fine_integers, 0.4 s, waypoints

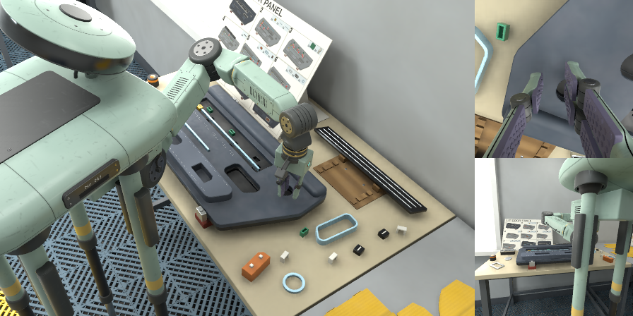R 482 -296 916, 0 1 -100, -13 99 1, 24. Base. Camera -319 -746 1903, 57 45 -69, 62 -79 0
48207,-29625,91641,-1998,31303,183,2399,0,0,0

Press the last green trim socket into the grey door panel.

44937,-36983,90886,2114,31370,54,2400,-4,14,0
